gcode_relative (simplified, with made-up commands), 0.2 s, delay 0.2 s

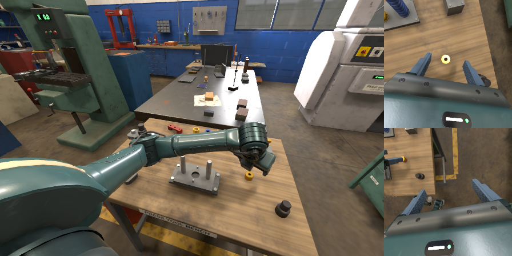R 417 -280 243, 40 16 -90, 38 -92 0, 110. L 511 30 82, 46 -12 -88, -25 -97 0, 77. Base. Camera 105 44 485, 71 41 -57, 50 -86 0

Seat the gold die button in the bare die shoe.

T2 G91 G1 X1.9 Y1.1 Z-14.7 A0.0 B0.0 C0.0 S50.6
